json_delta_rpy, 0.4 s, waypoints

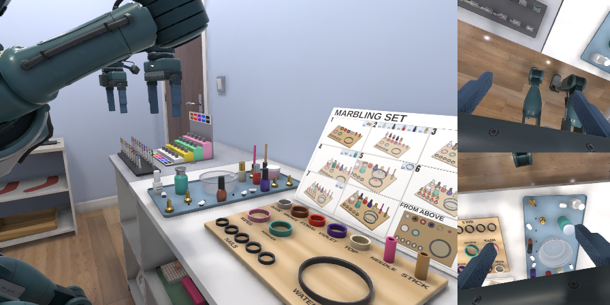R 400 -119 276, 0 0 -100, 0 100 0, 110. L 394 224 262, 0 0 -100, 0 -100 0, 110. Base. Camera 76 -770 335, 61 75 -23, 77 -63 -1

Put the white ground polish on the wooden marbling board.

{"right": {"position": {"x": -0.7, "y": -0.8, "z": 0.3}, "rotation": {"roll": 0.1, "pitch": -0.1, "yaw": 0.0}}, "left": {"position": {"x": -0.8, "y": -0.7, "z": 0.6}, "rotation": {"roll": 0.1, "pitch": -0.1, "yaw": 0.0}}, "base": {"forward": 41.5, "left": 55.1, "turn_left": 1.6}}
